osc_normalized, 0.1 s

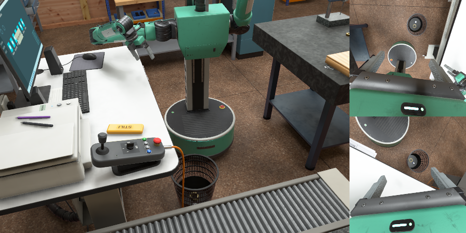R 374 -377 1006, 1 40 -92, 64 70 31, 110. L 578 -12 1310, 0 0 -100, 0 -100 0, 110. Camera 1885 -340 1724, -79 6 -60, 11 99 -5

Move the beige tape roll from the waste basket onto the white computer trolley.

[0.023, 0.068, -0.007, -0.029, -0.010, 0.066, -1.00, 0.000, 0.000, 0.000, 0.000, 0.000, 0.000, -1.00]
